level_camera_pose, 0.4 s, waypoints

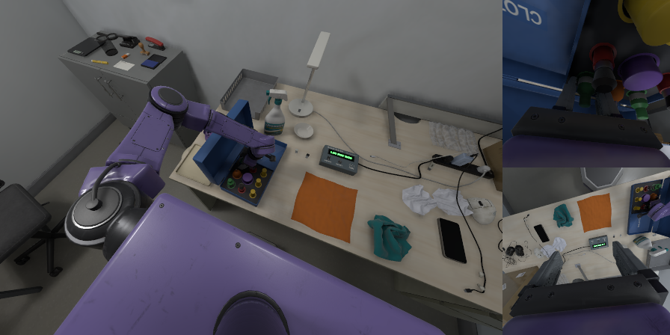R 399 119 167, 0 100 0, -91 0 42, 94. L -41 700 397, -43 89 13, -28 0 -96, 37. Base. Head 25 62. Camera 748, 0 88 47, 100 0 0
R600530292500600500409500542094 L490675349457589513472500404037 B500500500 E500500

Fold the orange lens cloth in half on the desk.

R600531292500600500409500540094 L490673349456589512473500404037 E499500
